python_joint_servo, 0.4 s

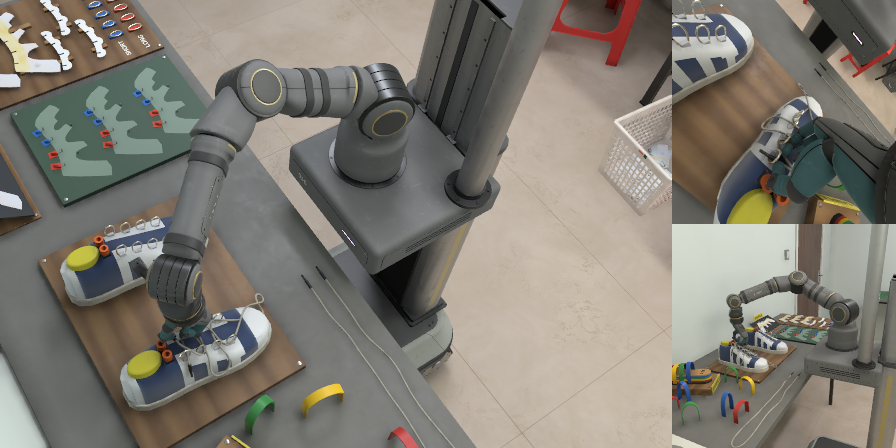R joints 16 62 59 74 130 -77 45, 542 136 919, 53 -3 -85, -85 2 -53, 5, tips 15 27 91, 15 52 92, 6 36 58. Torso joints 577. Base. Camera 720 670 2103, -37 -41 -83, -82 56 9
arm.servo_j([0.285, 1.074, 1.037, 1.293, 2.277, -1.341, 0.787])
arm.gripper.move(0.005)
arm.move_thumb(0.015, 0.027, 0.091)
arm.move_index(0.015, 0.052, 0.092)
arm.move_middle(0.006, 0.036, 0.058)
torso.move(0.577)
base.move(0.000, 0.000, 0.000)

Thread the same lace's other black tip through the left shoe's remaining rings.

arm.servo_j([0.346, 1.073, 1.100, 1.296, 2.344, -1.380, 0.693])
arm.gripper.move(0.004)
arm.move_index(0.015, 0.051, 0.092)
arm.move_middle(0.006, 0.036, 0.061)
